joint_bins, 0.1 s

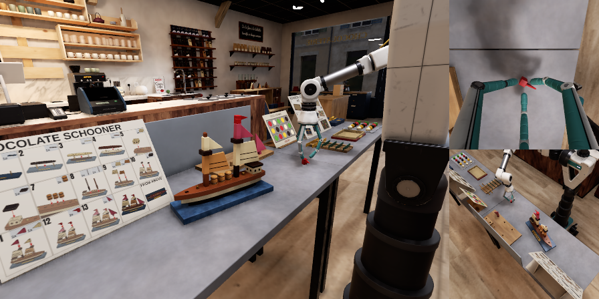R joints 89 82 -112 106 -97 68 56, 392 -412 44, 0 0 -100, -86 51 0, 34, tips 0 -23 199, 20 12 199, -20 12 199. Torso joints 384. Base. Camera -13 535 386, 66 -69 -30, -73 -68 -3

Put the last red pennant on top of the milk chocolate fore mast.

127 127 128 127 128 126 129 49 128 128 128 128 128 128 128 128 128 128 128 128 128
